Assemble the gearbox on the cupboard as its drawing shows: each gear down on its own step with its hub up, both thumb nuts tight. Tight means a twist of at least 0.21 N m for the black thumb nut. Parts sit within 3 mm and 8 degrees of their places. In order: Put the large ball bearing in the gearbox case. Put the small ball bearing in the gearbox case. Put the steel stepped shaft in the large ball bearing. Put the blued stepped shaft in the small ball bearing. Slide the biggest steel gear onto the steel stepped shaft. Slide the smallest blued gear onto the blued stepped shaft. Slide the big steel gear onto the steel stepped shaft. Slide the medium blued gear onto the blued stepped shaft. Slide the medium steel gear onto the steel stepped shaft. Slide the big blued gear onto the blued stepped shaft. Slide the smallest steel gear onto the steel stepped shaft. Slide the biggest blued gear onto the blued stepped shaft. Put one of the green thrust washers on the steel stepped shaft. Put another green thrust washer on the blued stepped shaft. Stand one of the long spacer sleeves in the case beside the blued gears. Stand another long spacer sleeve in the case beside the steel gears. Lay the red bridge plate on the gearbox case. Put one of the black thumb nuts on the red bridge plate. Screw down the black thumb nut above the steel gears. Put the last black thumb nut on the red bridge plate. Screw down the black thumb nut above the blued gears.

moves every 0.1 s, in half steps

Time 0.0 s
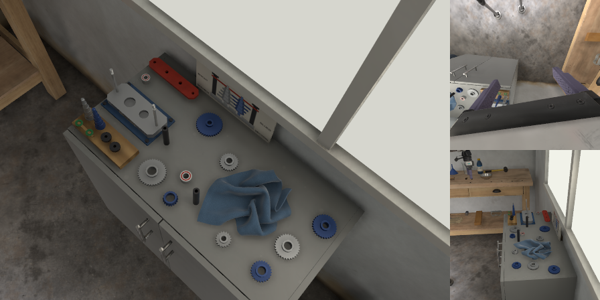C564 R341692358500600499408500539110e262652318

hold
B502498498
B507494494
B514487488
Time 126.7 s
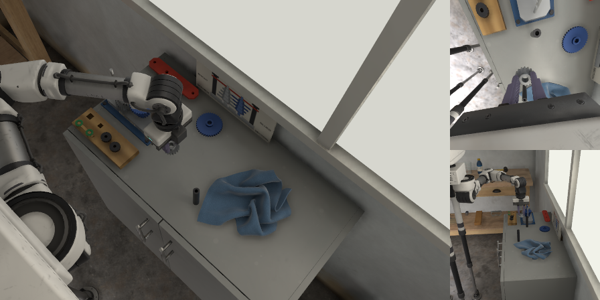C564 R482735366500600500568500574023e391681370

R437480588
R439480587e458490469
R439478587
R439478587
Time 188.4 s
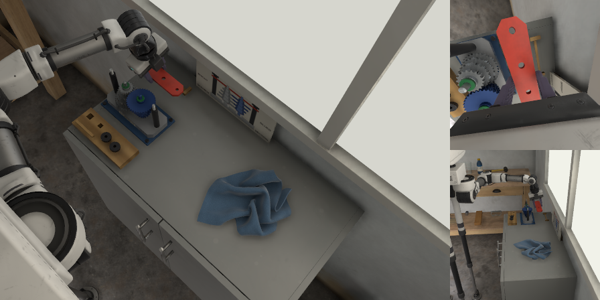C564 R467744428514598516566479572044e386687367

R451418440
R450424439e445458453
R453440441e448468453
R459462449e457480458
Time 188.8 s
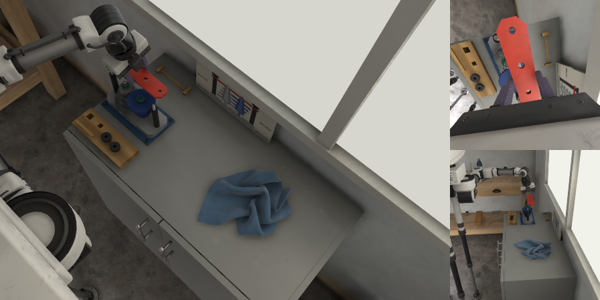C564 R457730415514598516566479572044e374679358

R470498464e471496470
R483524480
R492530491
R497522497
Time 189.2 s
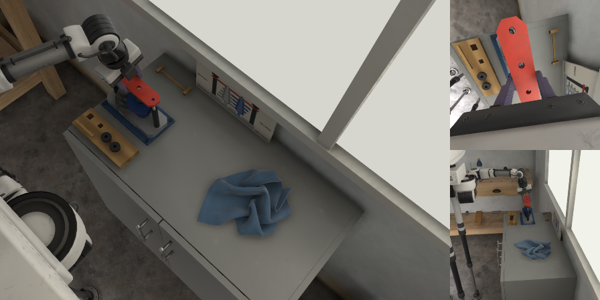C564 R454734412514598515566480572044e370680353

R498514499
R500508500
hold
hold
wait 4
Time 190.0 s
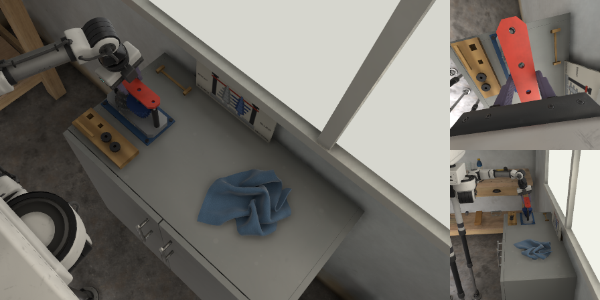C564 R454735411514598515566480572044e369682353

R500502500501500498500
R498504499
R498508499
R501510498
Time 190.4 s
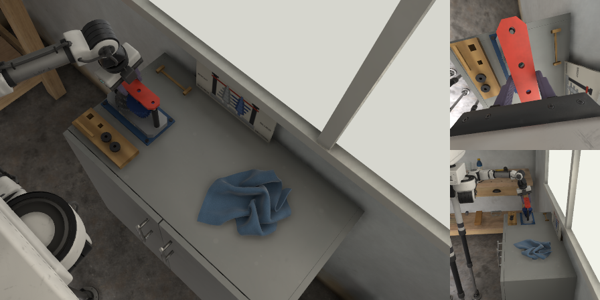C564 R454737411515598515566479572044e369683353

R501510498
R500510500
R500510500
R500510500
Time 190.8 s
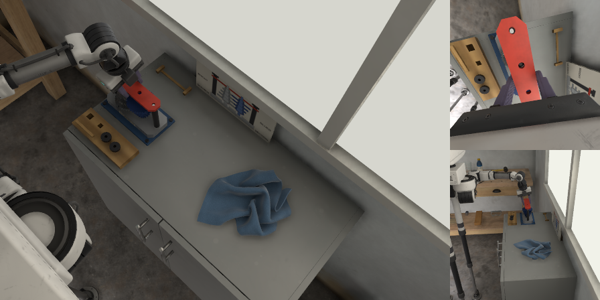C564 R454739411515598515566479572044e369684353

R500510500
R500508500
R500508500
R500510500
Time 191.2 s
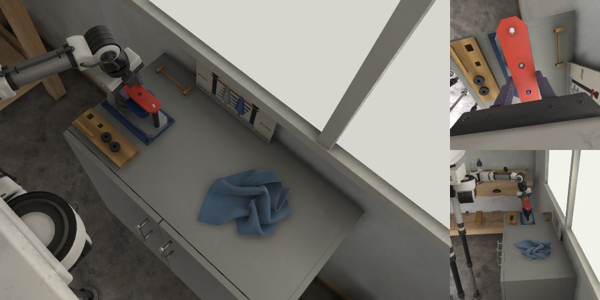C564 R454741411515598515566479572044e369685353

R500510500
R500508500
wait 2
R500502500500500500510
R500502500500500500506
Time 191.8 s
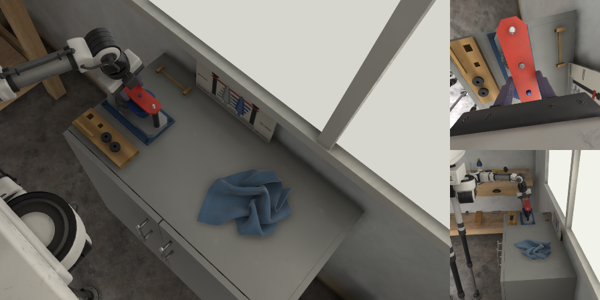C564 R454742411515598516566479572044e369686353

hold
hold
hold
hold
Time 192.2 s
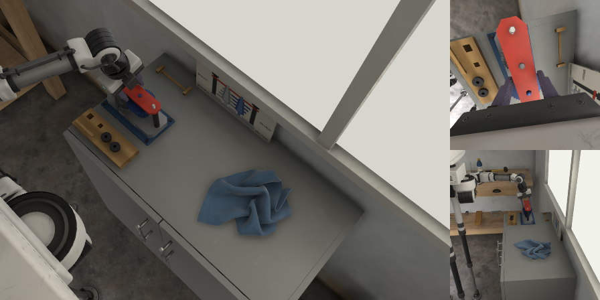C564 R454743411515598515566479572050e369686353

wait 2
R498488499
R497478495
R495468493e497476495
R492464491
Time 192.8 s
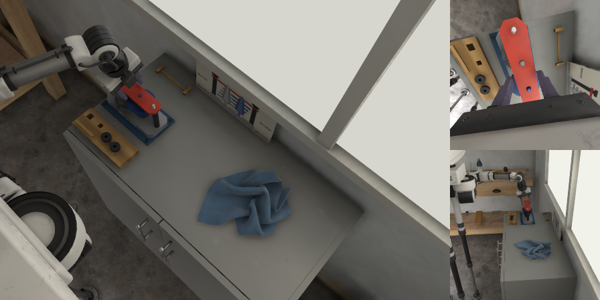C564 R453739410515598516566479572050e368684352

R484470481499498502500
R475484468496494502497
R464506453489486507500
R456524441485478511500e478490473
